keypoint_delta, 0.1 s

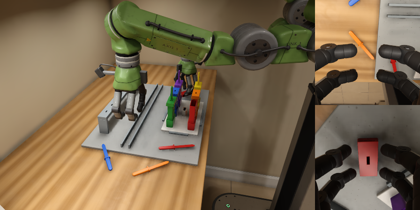R 130 516 1061, 0 100 0, 56 0 -83, 37, tips 19 -28 147, 18 25 147, -18 25 147, -18 -24 146. L -75 370 602, 0 100 0, 24 0 97, 24, tips 18 20 131, 18 -20 130, -18 -20 130, -18 20 131. Base. Camera 549, 0 49 87, 100 0 0

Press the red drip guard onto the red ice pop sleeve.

R501509500509501485489501514t500510500i500492500m500492500r500507500 L500500500501500505499500496t500500500i500499500m500499500r500501499 B500500500
